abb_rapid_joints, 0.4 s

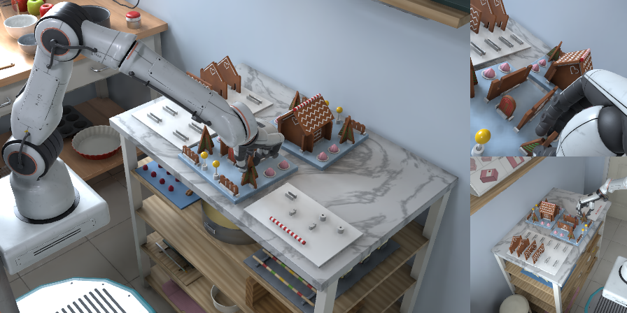R joints 51 17 106 34 67 -113, 517 -298 90, 7 17 -98, 96 26 11, 15, tips 22 46 176, 32 79 176, 9 86 178, -15 61 79, -31 60 72. Torso joints 466. Base. Camera -324 -1167 1031, 54 59 -61, 74 -67 1
MoveAbsJ [51.2,17.3,106.1,34.4,67.4,-112.8], vmax, fine, tool0;
g_MoveTo 15.0;
Set_thumb [21.5,45.9,176.2];
Set_index [32.5,78.6,176.3];
Set_middle [8.9,85.7,178.4];
Set_ring [-14.7,61.0,79.4];
Set_little [-31.3,59.6,72.4];
Set_torso [466.4];
Set_base [0.0,0.0,0.0];

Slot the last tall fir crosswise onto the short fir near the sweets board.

MoveAbsJ [51.2,18.0,106.6,35.4,66.5,-113.8], vmax, fine, tool0;
g_MoveTo 0.4;
Set_thumb [19.9,54.6,173.9];
Set_middle [8.4,76.5,174.6];
Set_ring [-15.1,61.5,79.0];
Set_little [-30.6,59.5,72.5];
